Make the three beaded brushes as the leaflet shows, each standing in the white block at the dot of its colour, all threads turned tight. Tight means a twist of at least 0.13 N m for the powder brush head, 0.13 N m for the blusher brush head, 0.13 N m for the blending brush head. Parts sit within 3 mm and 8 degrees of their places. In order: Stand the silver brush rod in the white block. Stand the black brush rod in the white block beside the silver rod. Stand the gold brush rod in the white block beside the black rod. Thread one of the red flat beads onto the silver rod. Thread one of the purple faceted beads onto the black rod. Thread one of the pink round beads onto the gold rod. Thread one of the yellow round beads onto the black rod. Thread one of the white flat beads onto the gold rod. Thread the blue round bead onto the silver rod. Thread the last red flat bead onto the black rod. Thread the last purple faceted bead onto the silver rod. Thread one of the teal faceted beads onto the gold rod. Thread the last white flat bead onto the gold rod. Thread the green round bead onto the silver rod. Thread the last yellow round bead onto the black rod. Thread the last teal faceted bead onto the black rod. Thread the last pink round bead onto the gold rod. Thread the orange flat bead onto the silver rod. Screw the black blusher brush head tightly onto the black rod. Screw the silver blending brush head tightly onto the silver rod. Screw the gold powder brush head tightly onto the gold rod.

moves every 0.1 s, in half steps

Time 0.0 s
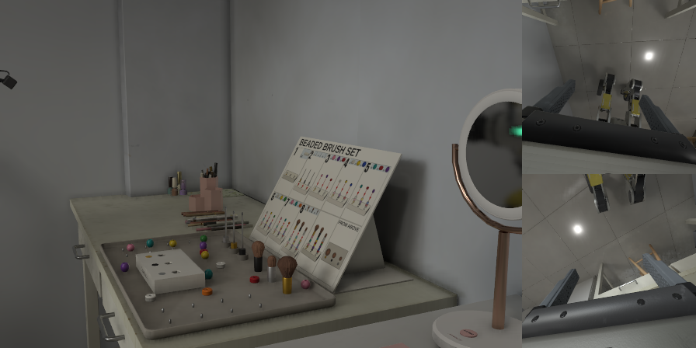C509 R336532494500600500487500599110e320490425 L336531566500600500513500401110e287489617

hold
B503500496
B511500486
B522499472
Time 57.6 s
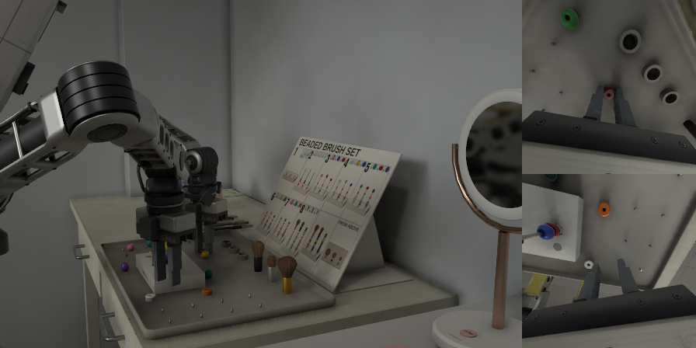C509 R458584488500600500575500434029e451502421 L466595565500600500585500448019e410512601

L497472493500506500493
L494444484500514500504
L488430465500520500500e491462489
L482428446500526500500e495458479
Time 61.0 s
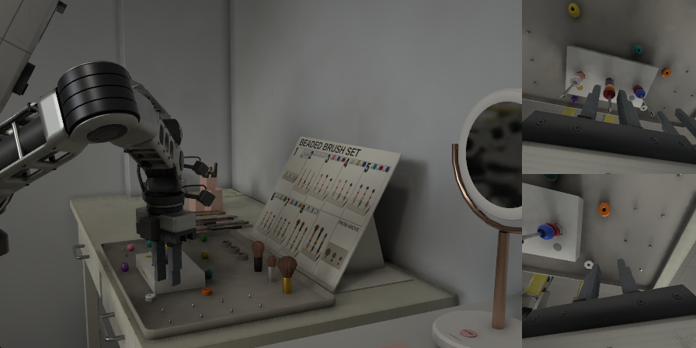C509 R458584488500600500575500434029e451502421 L452576526500600500540500408029e415500584

L500452500500496500500
R492496511 L500426507500492500500
R478492531 L500412517500488500500
R465490549 L496426541500484500500e463470525
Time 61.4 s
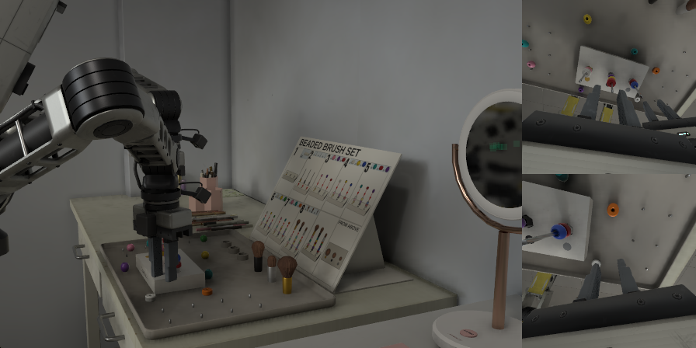C509 R455583492500600500575500434029e452501424 L452560529500600500546500411029e410495586

R459492562 L493456573500484500500e455482547
R454496568 L492488595499484502500e453500563
R452500571 L491510599499484502500
R452502571 L491524599500484500500
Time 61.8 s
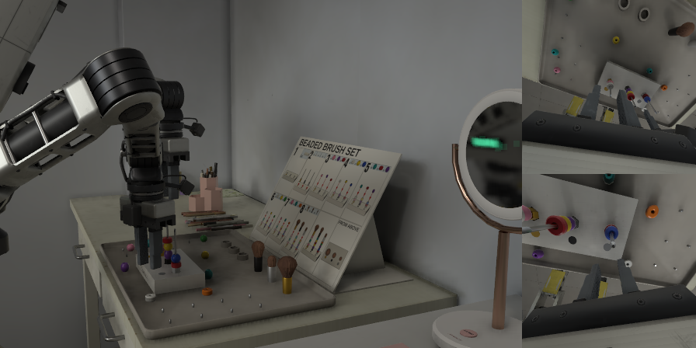C509 R447583505501600500575499434029e454498440 L450558546500600499556500417029e401494598

R452504571 L491530599502486501500
R451506573 L492534597502484501500e457524550
R452508571e489496585 L492536595501484498500e456524545
R453510570e486500583 L492536595501484498500e457528543
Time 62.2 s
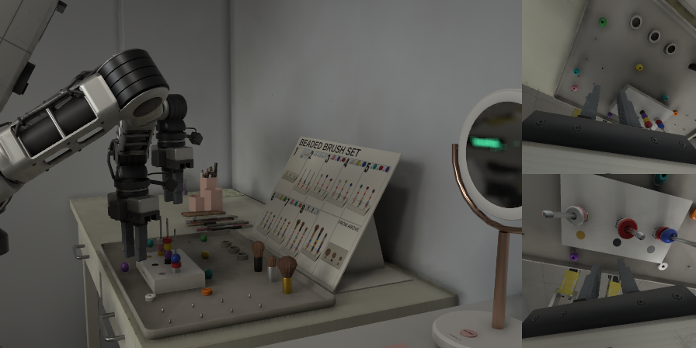C509 R436584521500600500575499434029e453497459 L449565567500600500565500424029e391500610

R454514568e483506579 L492538595502484501500e460530540
R460520560 L493542583502484501500e467530533
R468526549 L494544564500484500500e475526524
R480522532 L496534541500488500500
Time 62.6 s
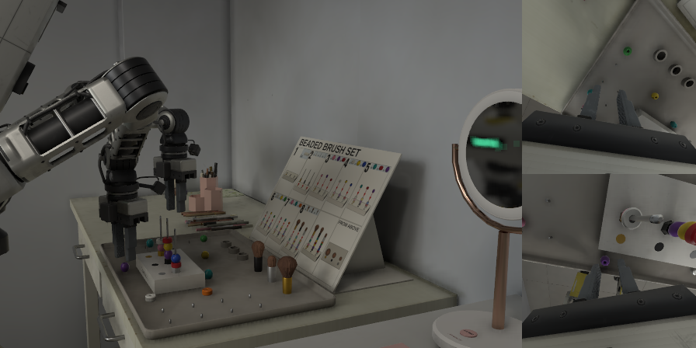C509 R428588534500600500575499434029e450499475 L447574585500600500574500432029e384506617

R491512513 L499516519
hold
hold
hold
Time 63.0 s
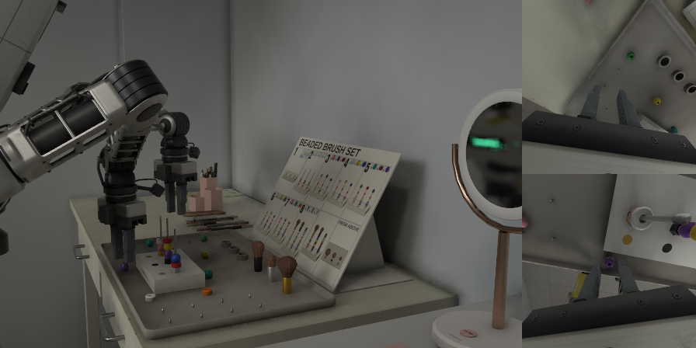C509 R427590536500600500575500434029e450500477 L447576587500600500575500434029e383507618

R501512498
R503526500
R503528500
R500520500
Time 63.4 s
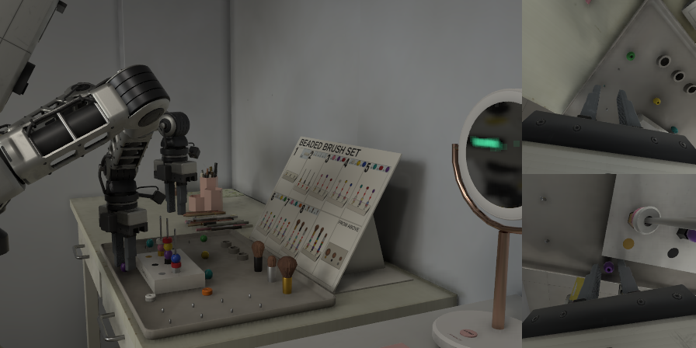C509 R427594536500600500575500434029e450502478 L447576587500600500575500434029e383507618

hold
hold
R500500500
hold
R500500500500498500482
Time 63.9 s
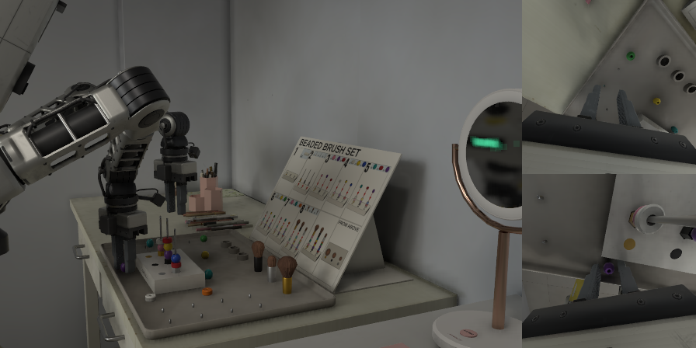C509 R427595536500600500575500434027e450502478 L447576587500600500575500434029e383507618

hold
hold
hold
R501496498500502500494
R504472498500506500500
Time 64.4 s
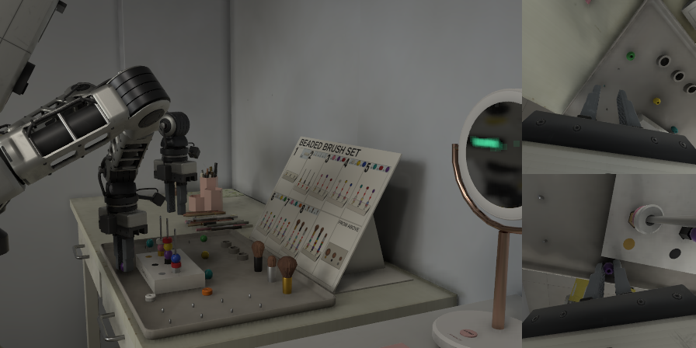C509 R427595535500600500575500434016e450502478 L447576587500600500575500434029e383507618

R508444496500510500500
R519426487500514500500
R535420475500518500500
R547426465499520502500
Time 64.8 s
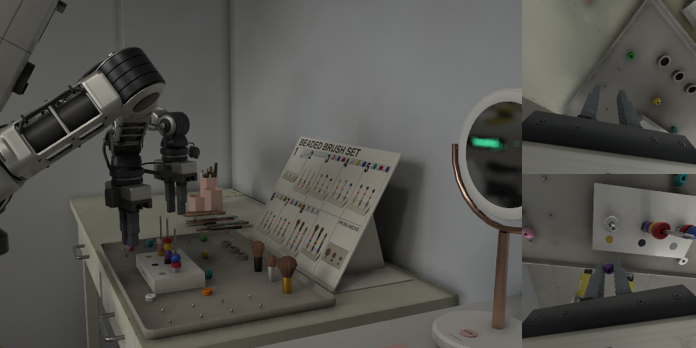C509 R431580533501600501568500427016e450495469 L447576587500600500575500434029e383507618

R556434459499522502500
R563442456500522500500
R567450454500520500500
R570458449500520500500
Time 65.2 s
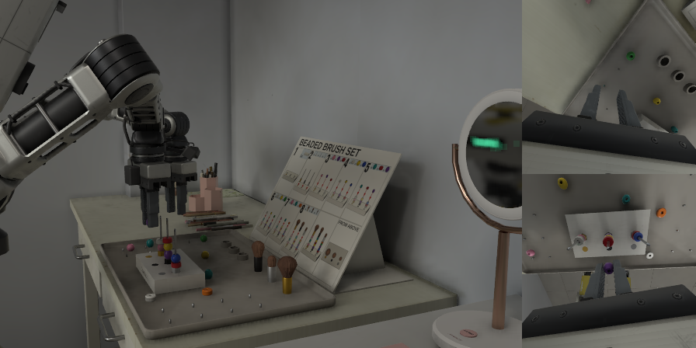C509 R446566522500600501554501416016e451492453 L447576587500600500575500434029e383507618

R570468449498520499500
R561488455498522499500
R546506466500520500500e499502470
R525508481500512500500
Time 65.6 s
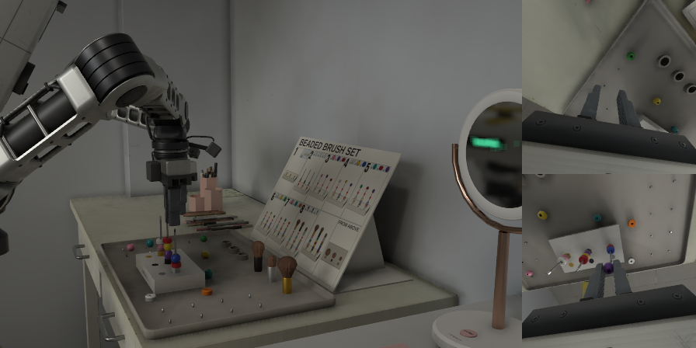C509 R457564513500600500542500409016e451493443 L447576587500600500575500434029e383507618

R509502494
hold
hold
R499504502 L480512491
R500508503 L458528483
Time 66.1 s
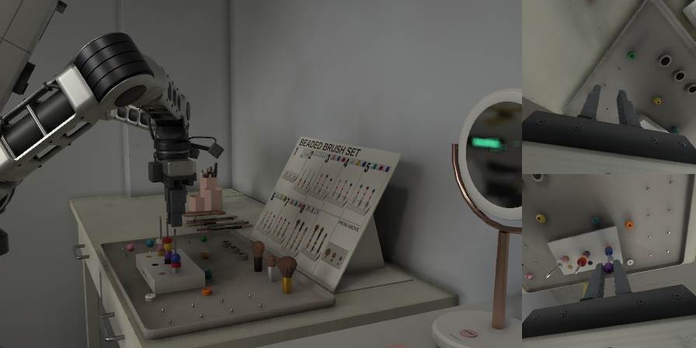C509 R458564512500600500541500409016e451492442 L446577586500600500575500434029e383508619

R499514502 L443542477e472530522
R500518500 L441548476e472534522
R500532500 L448548480
R500546500 L463540486
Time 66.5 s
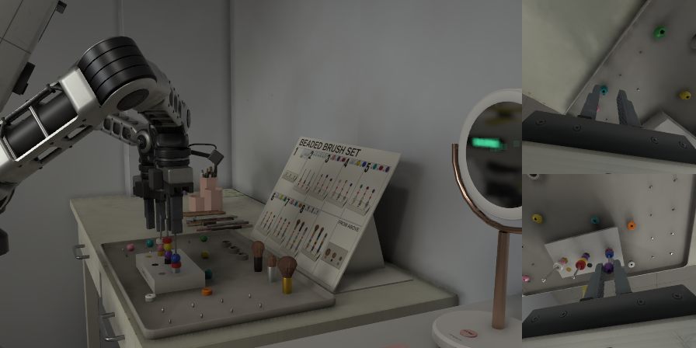C509 R458568513500600500541500409016e452494443 L435585582500600500575500434029e377513623

R500552500 L481524492
R500548500
R500530500
hold
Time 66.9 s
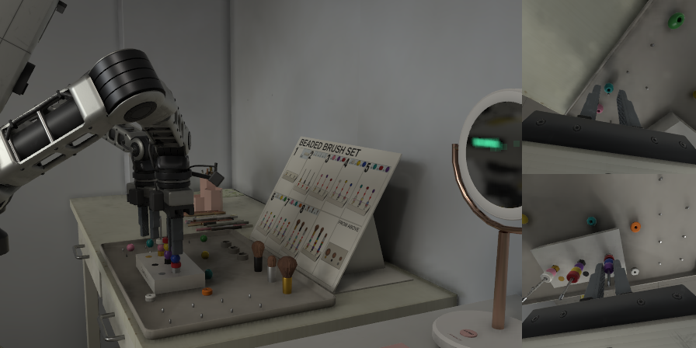C509 R458578513500600500541500409016e454498445 L431589581500600500575500434029e376515623

L500500500
hold
R500500500500500500515
hold
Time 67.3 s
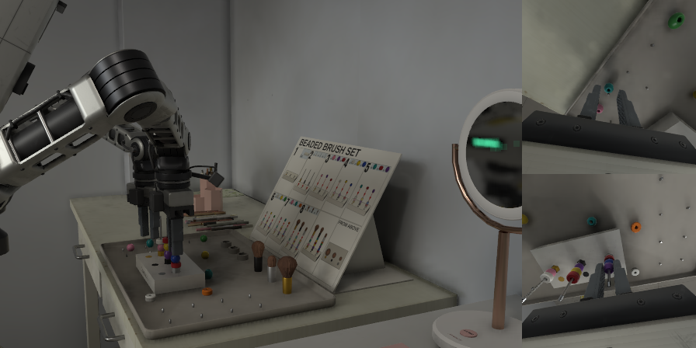C509 R458578513500600500541500409027e454498445 L431589581500600500575500434029e376515623

hold
hold
R500494500 L500502500
R498466499 L500514503e503514502
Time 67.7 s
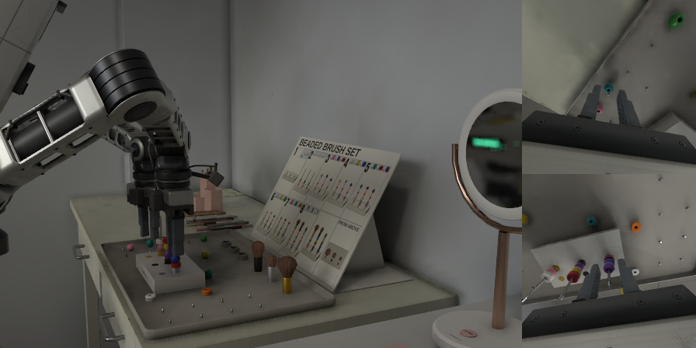C509 R458577513500600500541500409031e454498445 L431590581500600500575500434029e376515623

R498434496500498500500 L500526503e507528505
R492422480500496500500 L500528503
R483434461500496500500 L500522500
R475492448500496500500
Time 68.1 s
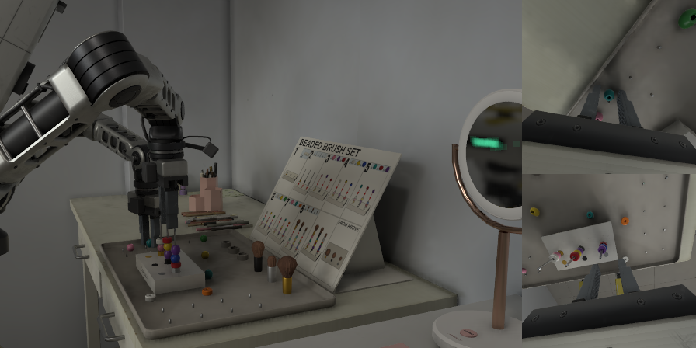C509 R456563507501600501543501410031e450492438 L431595581500600500575500434029e377519624

R472556443499494502500
R474592447499494502500e509526470 L500500500
R478596455500496500500
R483588466500496500500
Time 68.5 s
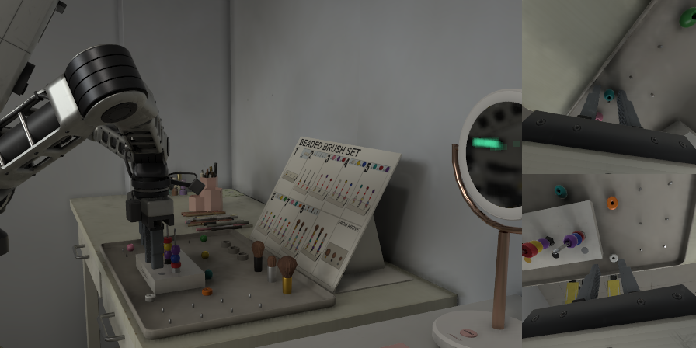C509 R451579497500600500546500411031e451497430 L431595581500600500575500434029e377519624

R487574474500494500500
R492542487
hold
R500500500
hold
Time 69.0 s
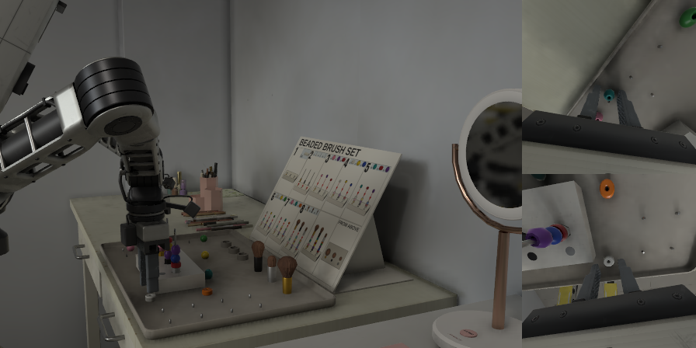C509 R449589494500600501548500413031e454501430 L431595581500600500575500434029e377519624

L500500500500500500482
hold
hold
hold
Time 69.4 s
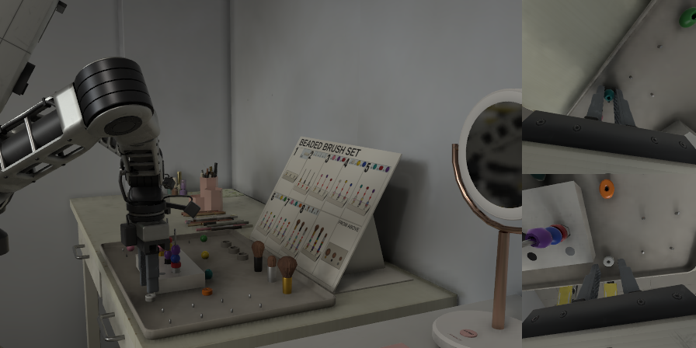C509 R449589494500600500548500412031e454501430 L431595581500600500575500434017e377519624

L501496498500502500500
L503472492500506500493
L507446483500512500500
L514432463502518501500
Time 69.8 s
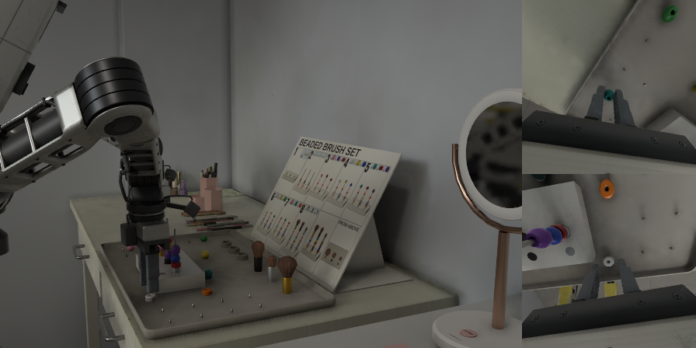C509 R449589494500600500548500412031e454501430 L432589579500600500572500431017e377517624

L520430443502522501500
L524434431500524500500e549456466
L527440426498526499500e553456459
L530446423500526500500
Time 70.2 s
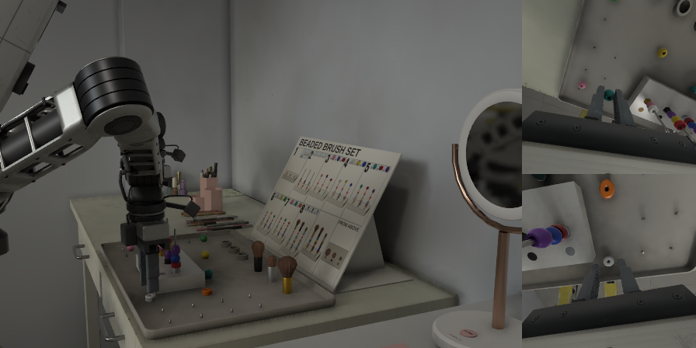C509 R449589494500600500548500412031e454501430 L437575566500600500559500419017e387508617

L529450420500526500500
L530454416498524499500
L529462418498524499500
L526480428499526502500e548482446
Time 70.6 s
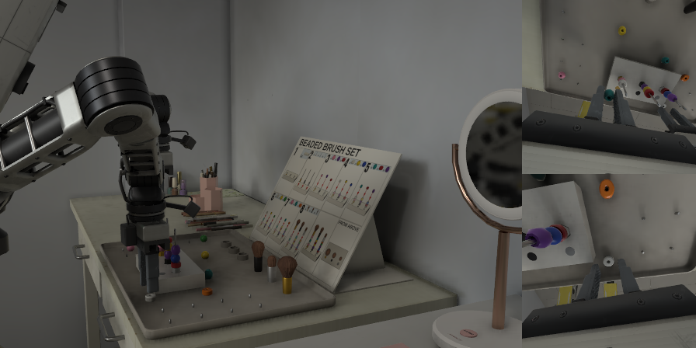C509 R449589494500600500548500412031e454501430 L443565548500600500542500409017e400502605

L520496443500524500500
L513502468500514500500
hold
hold
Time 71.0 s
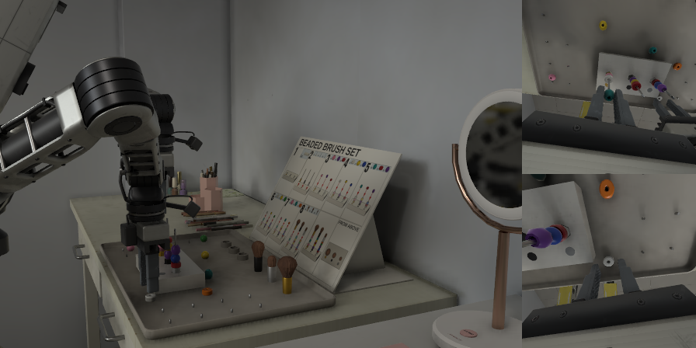C509 R449589494500600500548500412031e453501430 L446564540499600501532501405017e405501599

hold
R502514501 L497504500
R503526502 L497508500
R502528501 L500514500498500499500
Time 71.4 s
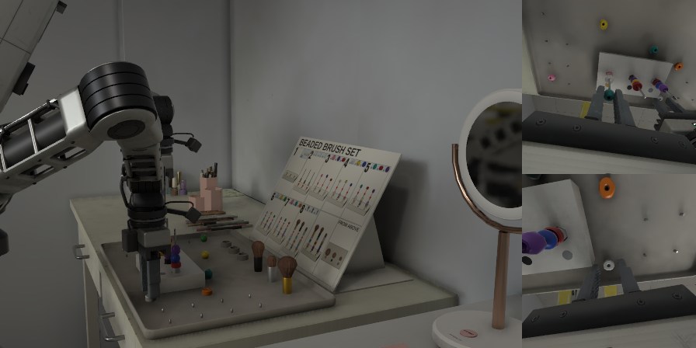C509 R449593494500600500548500412031e455502431 L446566540500600500532500405017e405501599

R499520502 L502520501
R500512500 L500532500
R500504500 L500544500
L500552500
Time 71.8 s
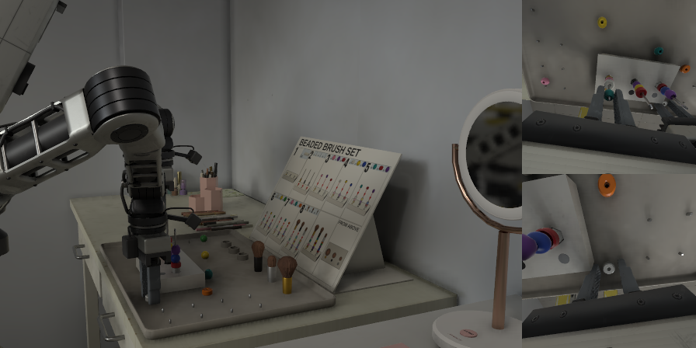C509 R449595494500600500548500412031e456504432 L446573540500600500532500405017e407504600

L500548500
L498530499
hold
hold
